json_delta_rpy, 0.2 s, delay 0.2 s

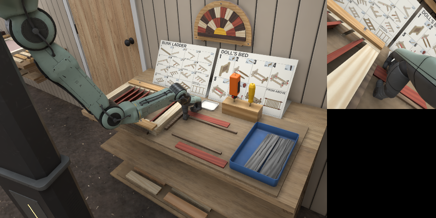R 631 -256 830, 5 -1 -100, 98 -21 5, 28, tips 22 23 128, 22 89 130, 8 52 90, -13 48 80. Camera -413 -659 1642, 73 40 -56, 41 -91 -12

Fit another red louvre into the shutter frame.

{"arm": {"grip": 0.16, "thumb": {"thumb_x": 0.5, "thumb_y": 1.2, "thumb_z": -0.3}, "index": {"index_x": 0.8, "index_y": -4.0, "index_z": 0.2}}}
